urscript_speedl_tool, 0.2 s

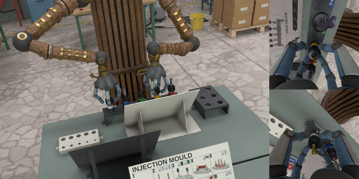R -246 902 1350, 0 100 0, 99 0 14, 58, tips 0 -39 179, 38 0 178, 0 38 178, -38 0 179. L 48 902 1420, 0 100 0, -93 0 36, 48, tips 0 34 179, 34 0 179, 0 -34 179, -33 0 179. Base. Camera 1884, -5 53 85, 100 10 0

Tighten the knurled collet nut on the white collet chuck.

speedl(in_tool([0.004, 0.006, 0.002, -0.03, 0.03, -2.07]), a=5) # right
rq_move(180) # right
set_thumb([0.000, 0.000, 0.000]) # right
set_index([0.000, 0.000, 0.000]) # right
set_middle([0.000, 0.000, 0.000]) # right
set_ring([0.000, 0.000, 0.000]) # right
speedl(in_tool([-0.003, 0.002, -0.002, 0.00, -0.01, 1.50]), a=5) # left
rq_move(199) # left
set_thumb([0.000, 0.006, -0.004]) # left
set_index([0.000, 0.000, -0.005]) # left
set_middle([0.000, -0.002, -0.005]) # left
set_ring([0.002, 0.000, -0.005]) # left
set_base([0.000, 0.000, 0.00])
